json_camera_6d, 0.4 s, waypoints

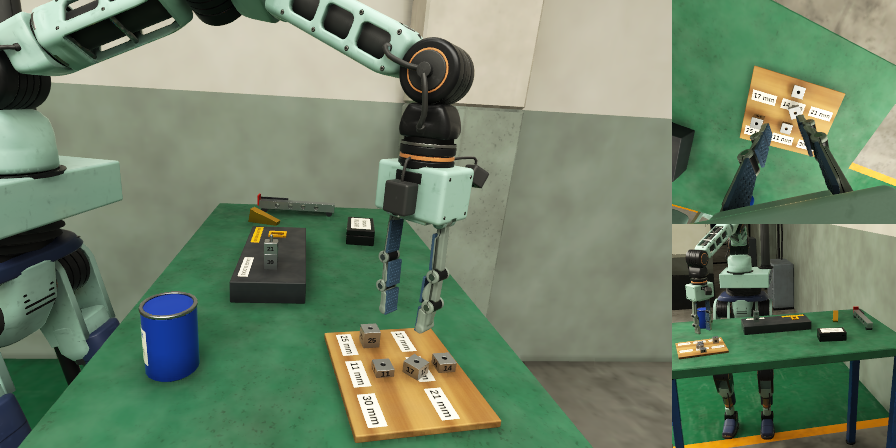R 91 104 525, -7 96 28, 67 25 -69, 46. Base. Camera 343, 6 -96 -29
{"arm": {"position": [0.091, 0.104, 0.525], "rotation": [0.735, -0.143, 0.662, 0.674, 0.254, -0.694], "gripper": 0.046}, "base": [0.000, 0.000, 0.000]}

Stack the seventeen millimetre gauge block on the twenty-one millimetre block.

{"arm": {"position": [0.107, 0.133, 0.516], "rotation": [0.721, -0.154, 0.676, 0.691, 0.242, -0.681], "gripper": 0.046}, "base": [0.000, 0.000, 0.000]}
